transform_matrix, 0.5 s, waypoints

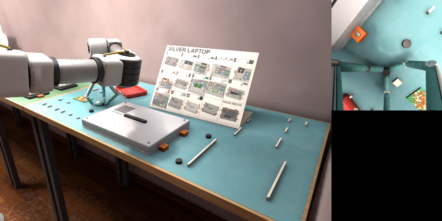R 598 26 -20, 0 0 -100, -22 98 0, 15, tips 0 -15 166, 11 6 166, -11 7 166. Base. Camera -113 -816 418, 76 52 -39, 56 -83 -1
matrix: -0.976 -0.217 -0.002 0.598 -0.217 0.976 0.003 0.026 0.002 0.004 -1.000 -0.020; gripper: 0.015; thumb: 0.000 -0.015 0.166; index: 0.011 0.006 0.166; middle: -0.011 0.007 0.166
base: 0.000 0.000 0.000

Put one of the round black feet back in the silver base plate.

matrix: -0.976 -0.216 -0.002 0.603 -0.216 0.976 0.003 -0.016 0.001 0.004 -1.000 0.036; gripper: 0.000; thumb: 0.000 -0.010 0.164; index: 0.004 0.002 0.162; middle: -0.005 0.003 0.162
